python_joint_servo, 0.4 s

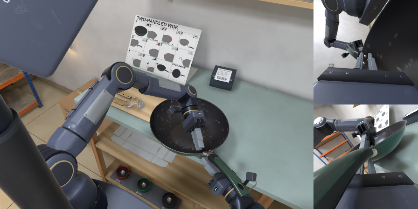R joints 68 64 38 122 63 42 31, 413 -127 65, 48 88 0, 79 -43 -43, 10. L joints -2 75 21 59 20 90 -20, 445 -85 89, -71 -62 -33, 12 36 -93, 14. Torso joints 527. Base. Camera -63 -209 746, 63 39 -67, 52 -85 0
right.servo_j([1.181, 1.110, 0.658, 2.128, 1.097, 0.731, 0.541])
right.gripper.move(0.010)
left.servo_j([-0.040, 1.305, 0.364, 1.032, 0.356, 1.574, -0.352])
left.gripper.move(0.014)
torso.move(0.527)
base.move(0.000, 0.000, 0.000)

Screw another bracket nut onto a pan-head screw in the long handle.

right.servo_j([1.251, 1.087, 0.626, 2.148, 1.051, 0.765, 0.488])
left.servo_j([-0.055, 1.290, 0.289, 1.024, 0.466, 1.624, 0.049])
